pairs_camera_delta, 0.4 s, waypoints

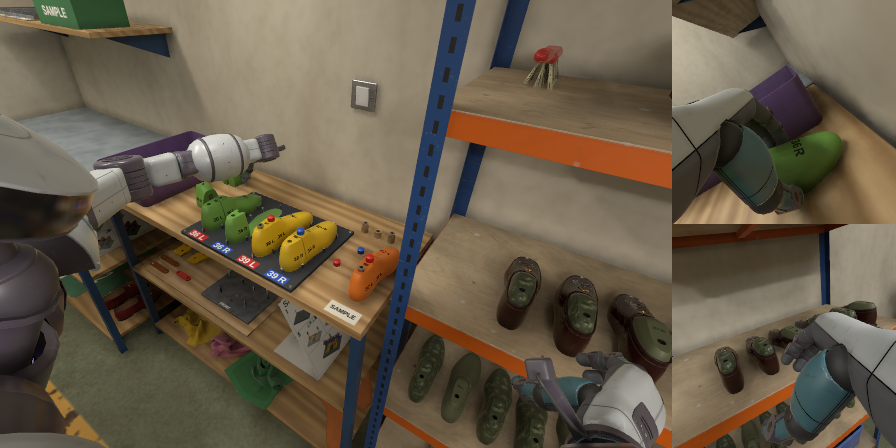R 309 211 477, -1 19 98, 97 -23 5, 80, tips 21 8 153, 30 108 155, 6 108 154. L -396 -205 1370, -35 63 69, 76 63 -18, 65, tips 22 -17 153, 30 -101 155, 6 -104 155. Base. Camera 1514, 4 -82 -57

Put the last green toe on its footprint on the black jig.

R: position x=-1 y=+0 z=+1 grip=+1 thumb thumb_x=+0 thumb_y=+0 thumb_z=+0 index index_x=+0 index_y=+0 index_z=+0 middle middle_x=+0 middle_y=+0 middle_z=+0 | L: position x=-10 y=-2 z=-4 rotation rx=-2.2 ry=+9.0 rz=-10.8 grip=+11 thumb thumb_x=+0 thumb_y=+7 thumb_z=+0 index index_x=+0 index_y=-5 index_z=+0 middle middle_x=+0 middle_y=-4 middle_z=+0 | base forward=+0 left=+0 turn_left=+0.0
